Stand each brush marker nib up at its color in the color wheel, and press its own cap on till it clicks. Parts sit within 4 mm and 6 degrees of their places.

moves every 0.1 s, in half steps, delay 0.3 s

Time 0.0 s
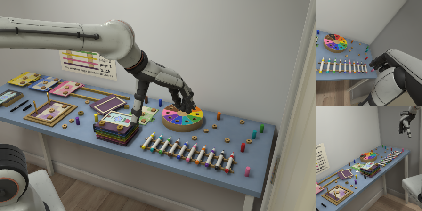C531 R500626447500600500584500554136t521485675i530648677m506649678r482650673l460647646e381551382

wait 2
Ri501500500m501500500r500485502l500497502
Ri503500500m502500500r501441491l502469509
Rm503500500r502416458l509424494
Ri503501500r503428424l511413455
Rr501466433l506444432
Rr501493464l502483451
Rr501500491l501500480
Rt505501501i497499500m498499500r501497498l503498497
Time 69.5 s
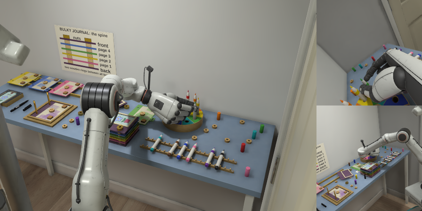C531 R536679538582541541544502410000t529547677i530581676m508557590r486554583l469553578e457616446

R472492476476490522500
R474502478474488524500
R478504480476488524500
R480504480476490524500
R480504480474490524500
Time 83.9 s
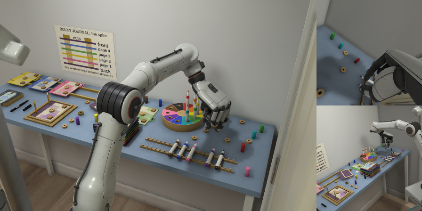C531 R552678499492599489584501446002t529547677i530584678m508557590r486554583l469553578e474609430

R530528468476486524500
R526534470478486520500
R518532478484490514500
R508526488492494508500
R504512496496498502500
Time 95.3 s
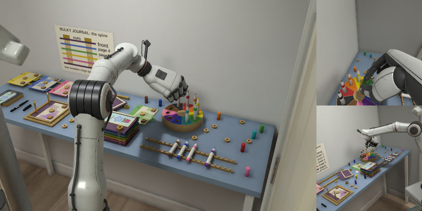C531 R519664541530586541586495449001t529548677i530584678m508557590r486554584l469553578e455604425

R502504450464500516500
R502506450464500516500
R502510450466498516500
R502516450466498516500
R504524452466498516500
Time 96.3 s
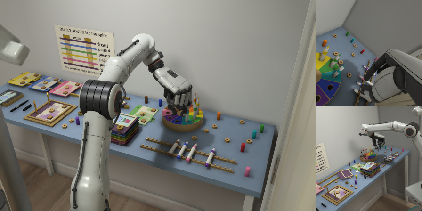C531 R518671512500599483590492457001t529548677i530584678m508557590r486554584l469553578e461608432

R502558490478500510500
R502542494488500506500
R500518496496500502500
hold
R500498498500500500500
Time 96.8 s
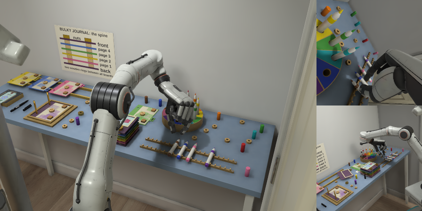C531 R518686505488589457591493460001t529548677i530584678m508557590r486554584l469553578e465615443

R500498498
hold
hold
hold
R500506498
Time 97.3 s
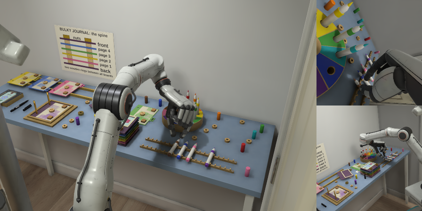C531 R518689505487588454591493460001t529548677i530584678m508557590r486554584l469553578e466617444

R502516498
R502528498
R500532498
R500528498
R500518498
hold
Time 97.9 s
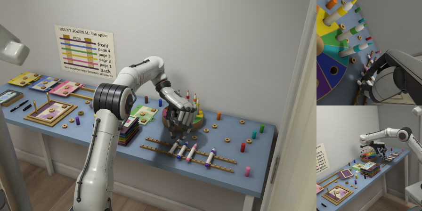C531 R518692505487588454591493460001t529548677i530584678m508557590r486554584l469553578e466617445

hold
hold
R500498498
Rt499502501i501496499
Ri501495498
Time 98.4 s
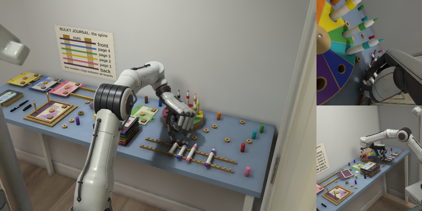C531 R518697505487588454591493460001t529548677i530584678m508557590r486554584l469553578e466618446

Rt499503500i500495498
Rt500505499i500495498
Rt500507499i499495498
Rt501506499i500495498
hold
Rt502508498
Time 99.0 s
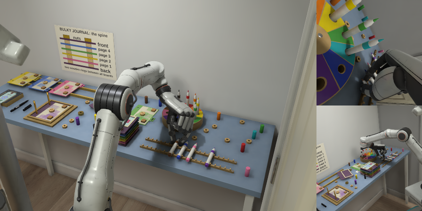C531 R518697505487588454591493460000t528550677i530579676m508557590r486554584l469553578e466618446

hold
Rt502509498
hold
hold
R500486498
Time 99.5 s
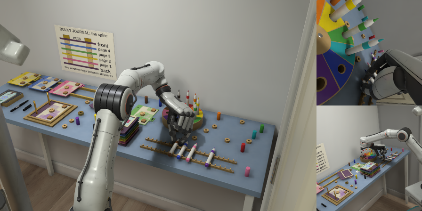C531 R518697505487588454591493460000t529552678i531579676m508557590r486554584l469553578e466618446

R500472498502500498500
R500452500510500494500
R496440504518502490500
R494438514526504484500
R494446522530506482500
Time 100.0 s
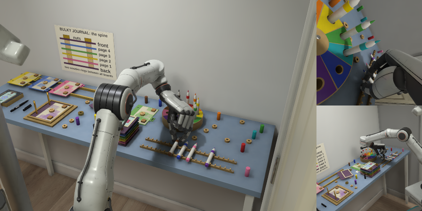C531 R518694505487588455591493460000t530553678i531580676m508557590r486554584l469553578e466617445

R492452528530506482500
R490460530530506484500
R490468532530506484500
R492470532530504482500
R492474532530504482500
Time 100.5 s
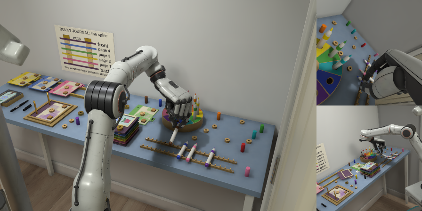C531 R518680511499597477588490454000t530553678i531580676m508557590r486554584l469553578e462610436

R490476532532506482500
R490480532532506482500
R490482532532504482500
R492484532530504482500
R492482532530506484500
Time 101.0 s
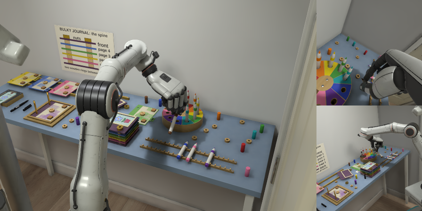C531 R516673522515599504584489447000t530553678i531580676m508557590r486554584l469553578e458607431

R490484532530506484500
R490484534530504482500
R492486536532504482500
R492486536532504482500
R492488536530504482500
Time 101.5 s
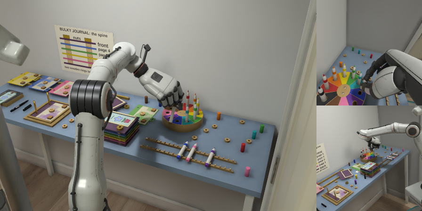C531 R515669533532590529580492440000t530553678i531580676m508557590r486554584l469553578e455605428

R490488540530506482500
R490490546530506482500
R490496548530504482500
R492506550530504484500
R492516548528504484500
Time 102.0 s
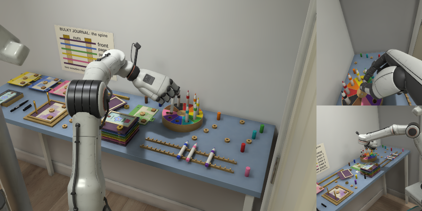C531 R513664545548572551575496434000t530553678i531580676m508557590r486554584l469553578e452606429

R494524530520504488500
R498526510512502494500
R500514500
hold
R498498496500498500500
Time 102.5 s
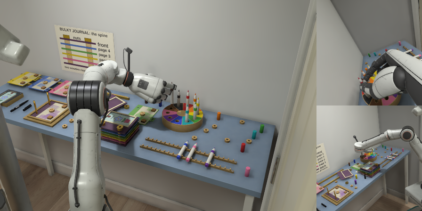C531 R512666558560550563572501431000t530553678i531580676m508557590r486554584l469553578e450611439

R500498496
hold
hold
hold
hold
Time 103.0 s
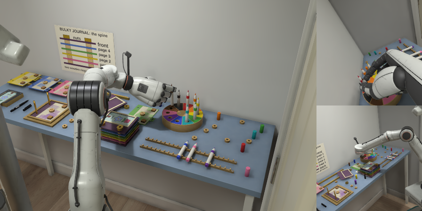C531 R511668559560548564572502431000t530553678i531580676m508557590r486554584l469553578e450611439

R500496498
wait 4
R500498498500500504500
R500500498498500506500
R500502498
R498506498500500502500
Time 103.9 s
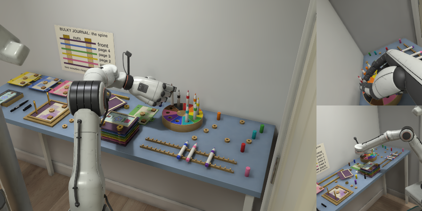C531 R512668559560548564572502431000t530553678i531580676m508557590r486554584l469553578e450611439

R498510498
R500510496
R502510496
R500508498
R500508498
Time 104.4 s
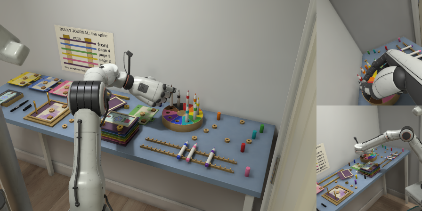C531 R511670559558550564572504431000t530553678i531580676m508557590r486554584l469553578e450611440

R500510498
R500510498
R500510498
R500508498
R500508496
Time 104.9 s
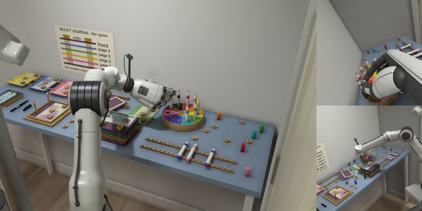C531 R511673559558550564572504431000t530553678i531580676m508557590r486554584l469553578e450612440

R500510496
R500510498
R500510498
R500508498
R500508496
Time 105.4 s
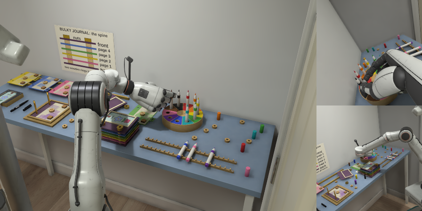C531 R511676559558550564572504431000t530553678i531580676m508557590r486554584l469553578e450612441

R500506498
hold
hold
Rt501497500i500502500
Rt503498499i499502500
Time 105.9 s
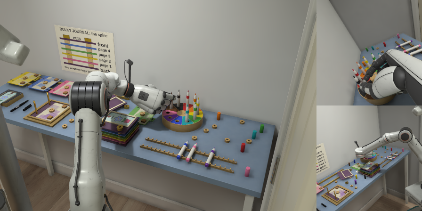C531 R511679559558550564572504431000t530553678i531580676m508557590r486554584l469553578e450613442

Rt505498499i499502500
Rt504498499i499502500
Rt500495500i500502500
Rt497495501i501502500
Rt496497500i501503500
Rt496500500i500501500
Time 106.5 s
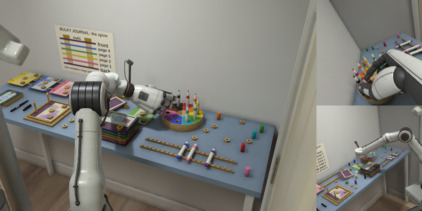C531 R511679559558550564572504431000t535550677i530583676m508557590r486554584l469553578e450613442

Rt497501500i499498500
Ri499498500
Ri499498500
Ri500498500
R500494496
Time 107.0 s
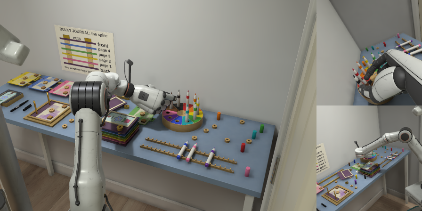C531 R511679559558550564572504431003t530547677i530585676m508557590r486554584l469553578e450613442

R500484496
R500470494498500502500i500500501
R502456482492500506500t499501500
R504454466486498508500i500501501
R506470454478496512500i500502501
R506490446472494516500
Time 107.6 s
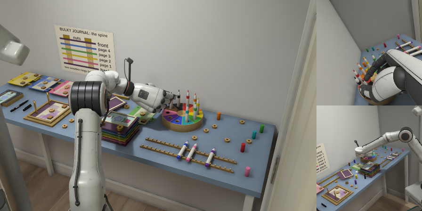C531 R511676559558551564572504431002t529547677i530582677m508557590r486554584l469553578e450612441

R506500446470494518500
R506502450470494518500
R508502454470496518500
R508502456470496516500
R508504458470494516500
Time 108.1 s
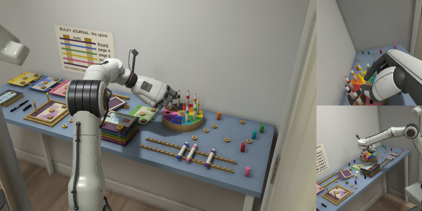C531 R512671547548570553575499434002t528548677i530584678m508557590r486554584l469553578e452606431

R508506460470494518500
R508504462470496518500
R510504462470496518500
R510506462470494516500
R512508462470494516500
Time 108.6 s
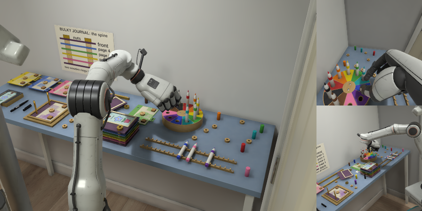C531 R513674534532589533579494439002t528548677i530584678m508557590r486554584l469553578e454605427

R512510464470494518500
R514510464468494518500
R516510464468494516500
R518512462470496516500
R520514462470496516500
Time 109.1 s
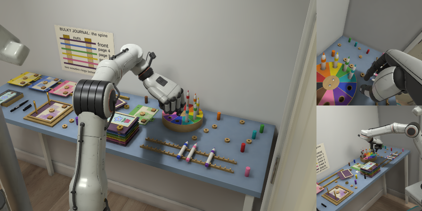C531 R515677523516598508584491446002t528548677i530584678m508557590r486554584l469553578e457606430

R524516462470494518500
R526518464470494518500
R530522462470494518500
R532526462470494516500
R532526462472494514500
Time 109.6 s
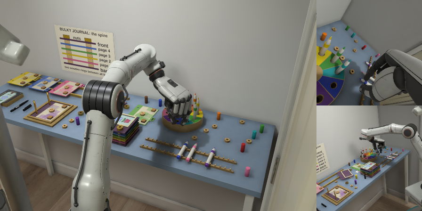C531 R519680512500598480588491453002t528548677i530584678m508557590r486554584l469553578e462610436

R522524470480496510500
R512522482488498506500
R504512492
R502504496
hold
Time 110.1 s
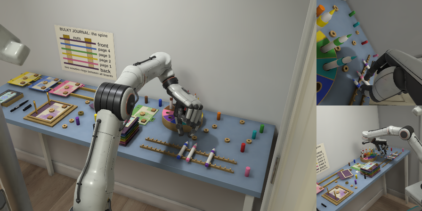C531 R526687502487589457591493460002t528548677i530584678m508557590r486554584l469553578e468615442

hold
R500506500
R500516500
R500526500500500498500
R500532498
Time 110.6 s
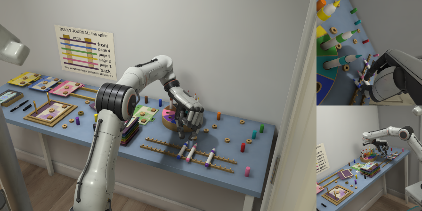C531 R527689501487588454591493460002t528548677i530584678m508557590r486554584l469553578e469616442

R500528498
R500518498
R500506498
hold
hold
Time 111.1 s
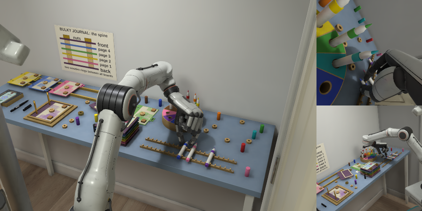C531 R527696501487588454591492460002t528548677i530584678m508557590r486554584l469553578e469617444

Rt500504500i500498500
Ri500495498
Rt500504500
Rt500505499i500495498
Rt500507499i500495498
Rt502507498
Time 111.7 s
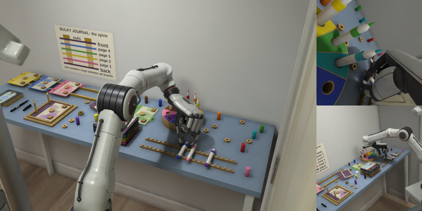C531 R527697502488588454591492460000t528550677i530582678m508557590r486554584l469553578e469617444

Rt502508498
Rt502509498i500495498
hold
Rt502509498
hold
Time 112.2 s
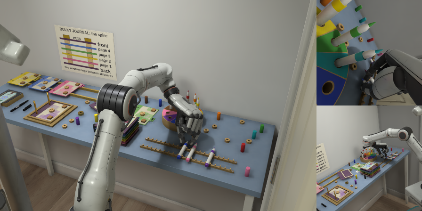C531 R527697502488588454591492460000t529553677i530580677m508557590r486554584l469553578e469617444

hold
R500486496
R500472496502500498500
R498458500510504492500
R494452504520508486500
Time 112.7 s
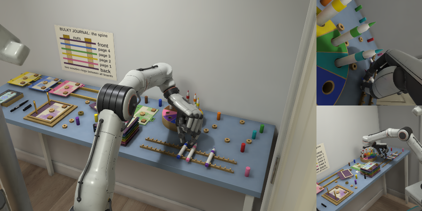C531 R527697502487588454591492460000t530554677i531581677m508557590r486554584l469553578e469617444

R492454506524510480500
R490460510526512478500
R490466514526512478500
R490470514526512478500
R488474514526510478500
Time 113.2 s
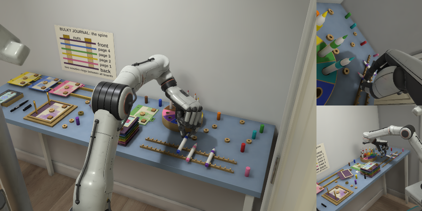C531 R526687503494594466588489454000t530554677i531582677m508557590r486554584l469553578e466612438

R488476514526510478500
R488476514526512478500
R488478514526512478500
R488480514526512478500
R488482514526510478500
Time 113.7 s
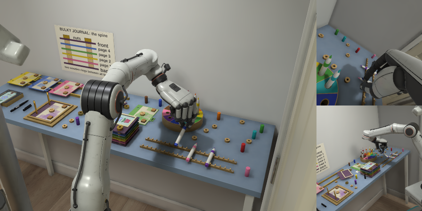C531 R524680509513599490580483442000t530554677i531582677m508557590r486554584l469553578e461607431

R490484514526510478500
R490484516526510478500
R488482516528512478500
R488484516528512480500
R488486518526512478500
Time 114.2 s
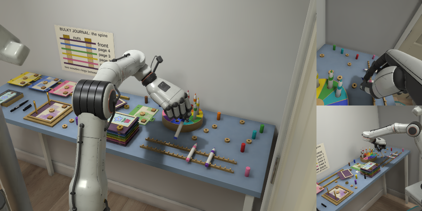C531 R522675515534594511569483430000t530554677i531582677m508557590r486554584l469553578e457605427

R488486520526510478500
R488486522526510478500
R488486522526512478500
R488488524526512478500
R486488528526510478500
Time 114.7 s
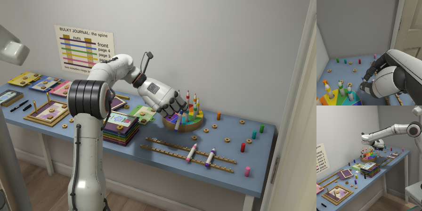C531 R520670521554579528558489419000t530554677i531582677m508557590r486554584l469553578e454604426

R486492530526510478500
R488496532524510480500
R492506522518508486500
R496514508510504492500
R500510500
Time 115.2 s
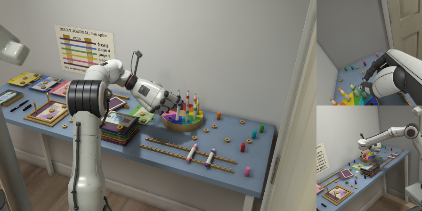C531 R518666529572558538548499412000t530554677i531582677m508557590r486554584l469553578e451607432

hold
R500498498
hold
hold
hold
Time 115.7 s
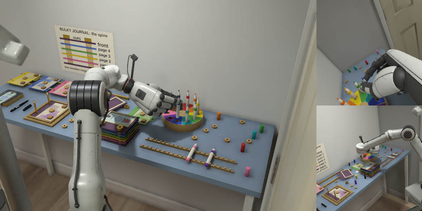C531 R517668533578549540544503410000t530554677i531582677m508557590r486554584l469553578e451610437

R500500498500500498500
R498504502496500496500
R496508504494500496500
R496508502
R500508498500500498500
R500510496
R500510498
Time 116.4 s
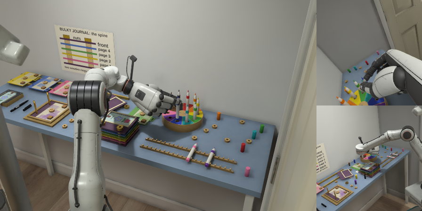C531 R516669534579548539544500410000t530554677i531582677m508557590r486554584l469553578e450611439

R500508498
R500508498
R500510496
R500510498
R500510498
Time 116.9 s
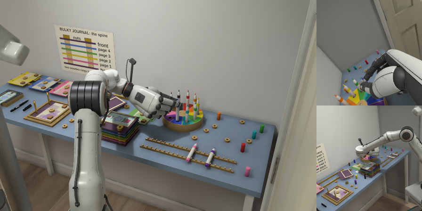C531 R516672534579548539544499410000t530554677i531582677m508557590r486554584l469553578e450612440

R500510498
R500510496
R500510496
R500510498
R500510498
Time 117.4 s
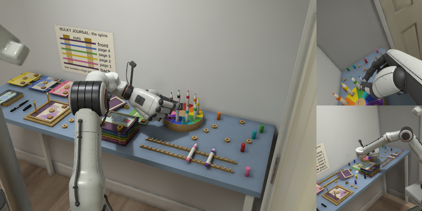C531 R516675534579548539544499410000t530554677i531582677m508557590r486554584l469553578e450612441

R500508498
R500506498
hold
R500500498
hold
